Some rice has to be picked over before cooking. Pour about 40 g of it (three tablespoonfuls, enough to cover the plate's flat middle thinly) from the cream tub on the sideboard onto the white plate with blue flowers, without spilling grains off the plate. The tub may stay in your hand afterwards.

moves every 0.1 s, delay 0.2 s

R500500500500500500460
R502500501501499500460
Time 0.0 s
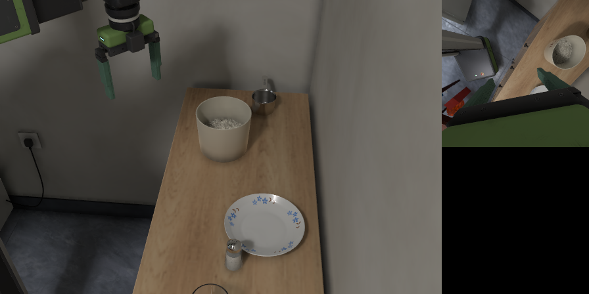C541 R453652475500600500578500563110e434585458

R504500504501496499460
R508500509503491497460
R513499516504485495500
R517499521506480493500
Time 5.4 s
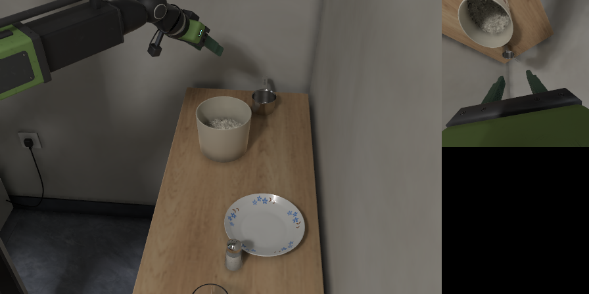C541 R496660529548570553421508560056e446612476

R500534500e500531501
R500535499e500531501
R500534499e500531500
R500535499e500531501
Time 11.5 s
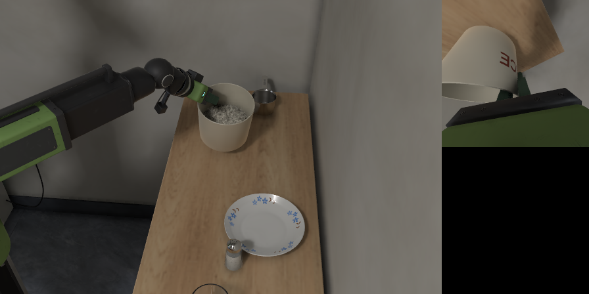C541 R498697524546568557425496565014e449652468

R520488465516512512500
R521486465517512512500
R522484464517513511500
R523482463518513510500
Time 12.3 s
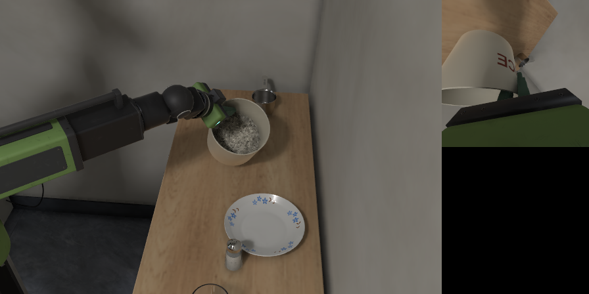C541 R510690504546556569448455572012e458652445

R524473457520512507500
R524472455521512507500
R523470454521512506500
R522468454521512505500
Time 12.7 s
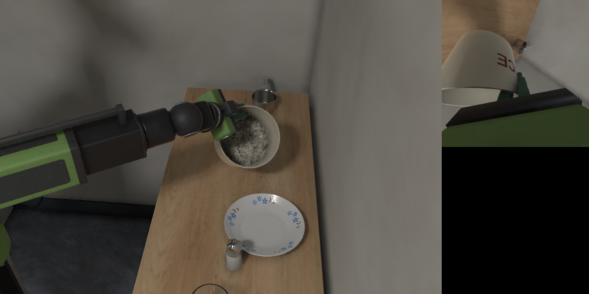C541 R518683491550546573462435566012e461652432

R521467455522511505500
R518467457521510504500
R516468459520509504500
R513471465518508502500
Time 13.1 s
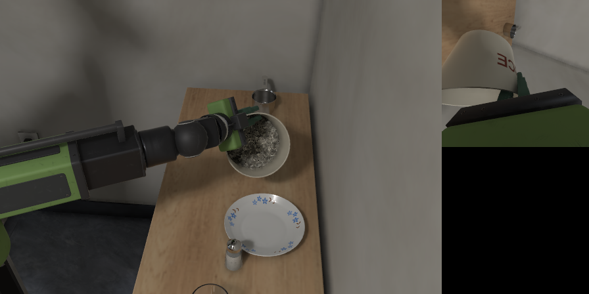C541 R526672476558530576476418551012e463652416

R509475472515506502500
R506481481511504501500
R504487488508503501500
R502491493
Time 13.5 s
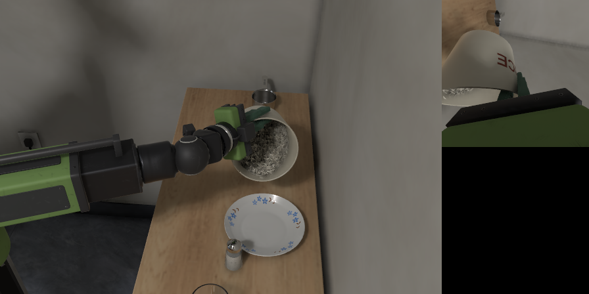C541 R529665466563519576482409538012e463652409

R501494497504501500500
hold
R499497499503500501500
hold
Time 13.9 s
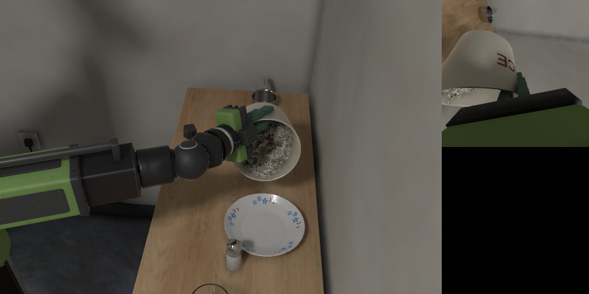C541 R531662463564515575483407533012e463652407

hold
hold
hold
hold
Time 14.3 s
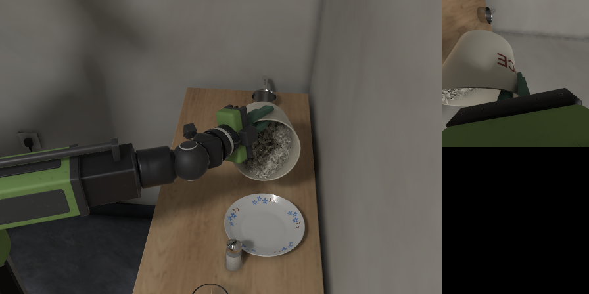C541 R530662463564515575485406532012e463652406

hold
hold
hold
hold
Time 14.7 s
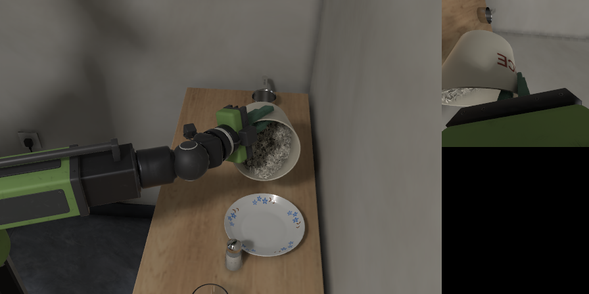C541 R530662463564515575485406532012e463652406

hold
hold
hold
hold
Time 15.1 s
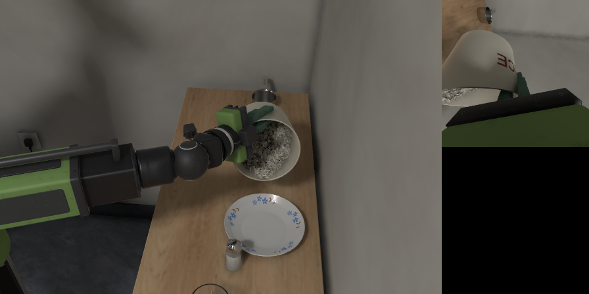C541 R530662463564515575485406532012e463652406

hold
hold
hold
hold
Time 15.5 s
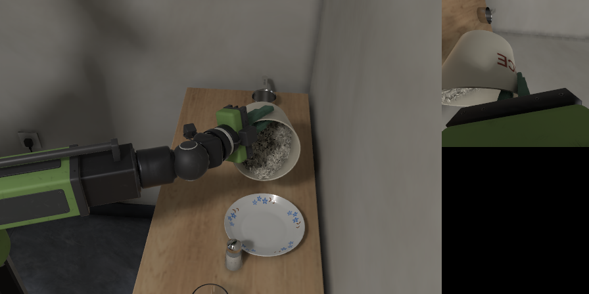C541 R530662463564515575484406532012e463652406

R500501500e500505500
R500509500e500512500
R500518500e500521500
R499527500e500527500
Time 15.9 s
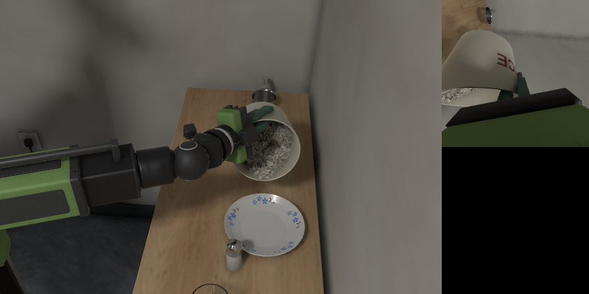C541 R530663463564515575484406532012e463653406

R499534499e500530500
R499534499e500531500
R500533499e500531500
R500532500e500531500
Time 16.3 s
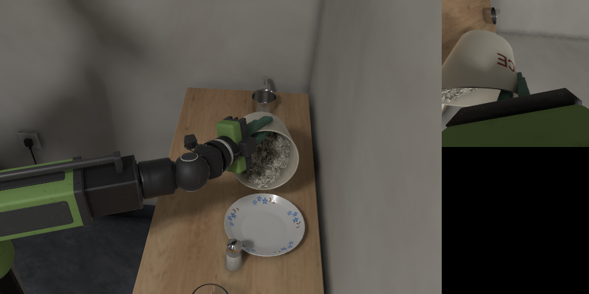C541 R530671463564516575485407532012e463659407

R500530500e500531500
R499526500e500531499
R499517499e499524499
hold
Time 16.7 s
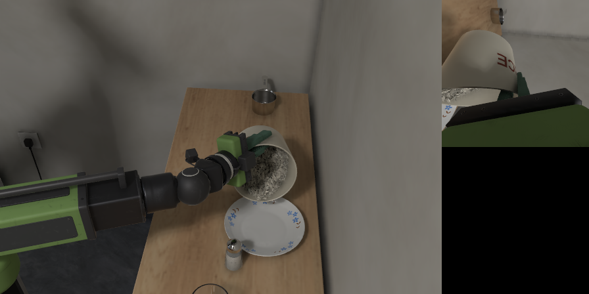C541 R531682463564516575485407532012e463672407

hold
hold
hold
R497496498503496501500
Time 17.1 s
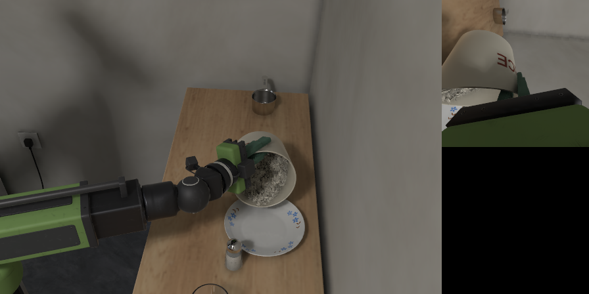C541 R530685463564515575484406531012e463675406

R494495496505493503500
R495494494507493504500
R497493492507495505500
R500493492507497505500
R501493492507498505500
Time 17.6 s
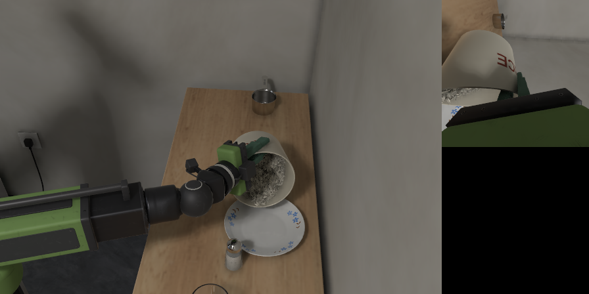C541 R529685462560514579485405528012e465675404

R501493492508498506500
R501494492507498506500
R502494492507498506500
R502494492507498506500
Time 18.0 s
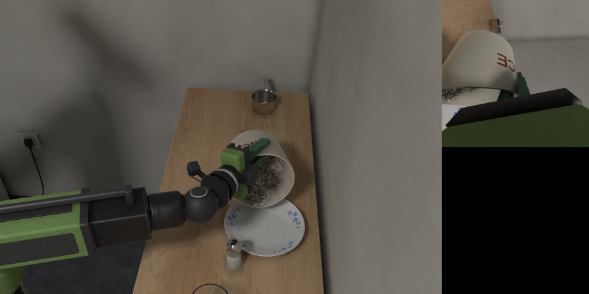C541 R529683459556512582491402520012e468675399

R502494492507498507500
R501495492507498507500
R501496494
hold
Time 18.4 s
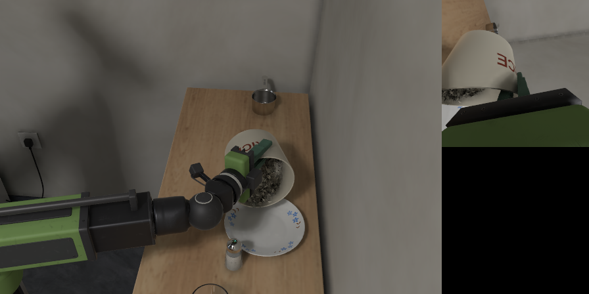C541 R530682457553510584498401514012e470675396

hold
hold
hold
R500498500502499501500
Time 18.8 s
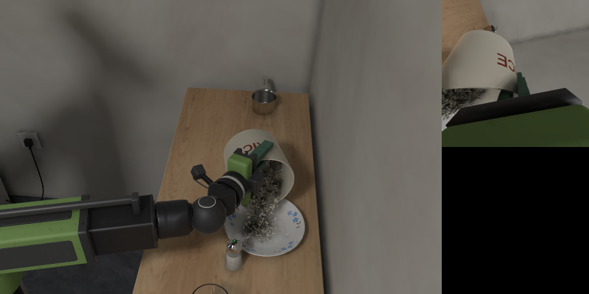C541 R530682456552510585500401511012e471675395

hold
hold
hold
hold
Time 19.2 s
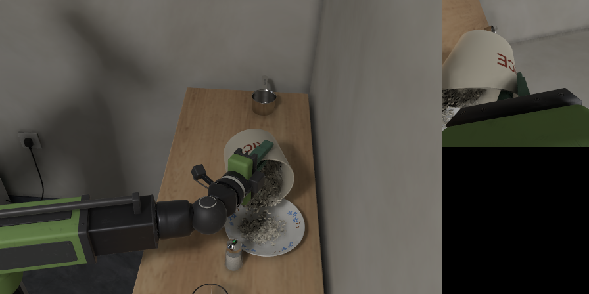C541 R530682456551510585501401511012e471675395

hold
hold
R498498502500501497500
R498499505497503495500
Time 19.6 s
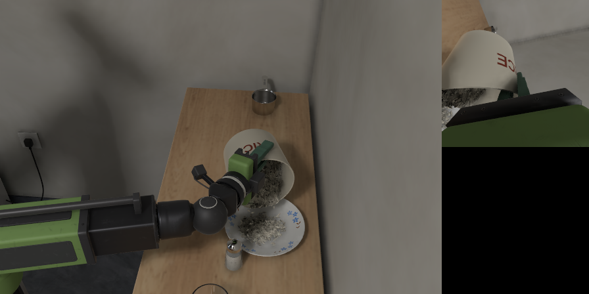C541 R530682456551510585501401511012e471675395

R497501509494504492500
R496502512492504490500
R496504513491504490500
R496505513491503490500
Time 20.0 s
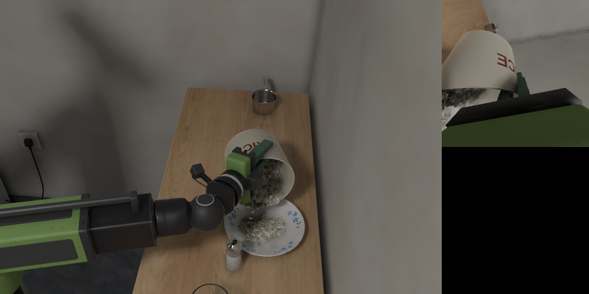C541 R530682457554510584497401514012e469675397

R497504511492502492500
R497503508494501494500
R498501505497501496500
hold
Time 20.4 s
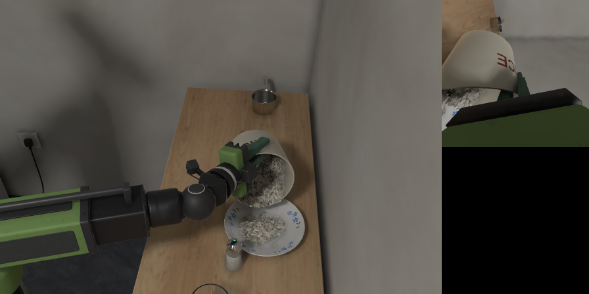C541 R529684462559513580486405526012e465675403

R499499500500500499500
R500499499500500499500
hold
hold
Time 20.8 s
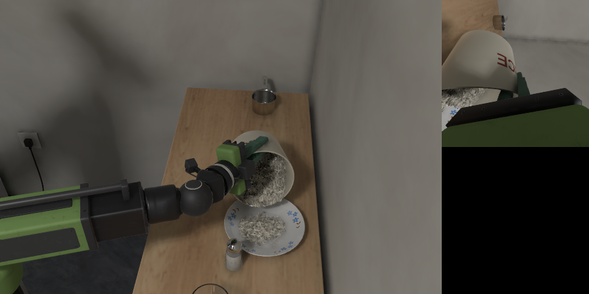C541 R529685463559514579484406529012e465675404

hold
R499497500
R499493500e499496500
R499486500e500489500
R499476500e500480500
